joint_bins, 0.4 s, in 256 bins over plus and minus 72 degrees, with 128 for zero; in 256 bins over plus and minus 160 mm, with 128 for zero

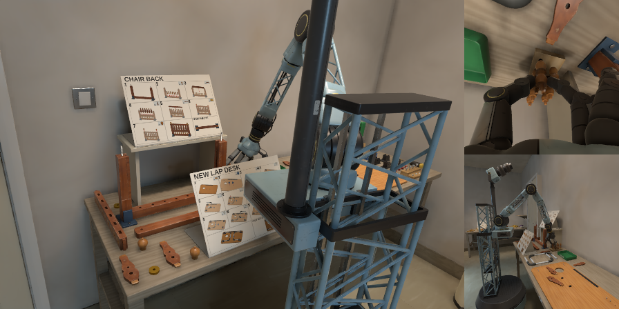R joints 22 43 19 119 22 6 -151, 695 -4 844, 28 22 -94, -50 87 5, 18, tips 0 -23 175, 30 114 166, 0 19 177, -30 115 165. Torso joints 532. Base. Camera -628 640 1469, 85 -38 -35, -39 -92 6

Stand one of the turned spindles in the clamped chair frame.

128 110 126 139 123 134 129 7 128 128 128 128 123 131 128 128 128 128 120 133 128 128 128 128
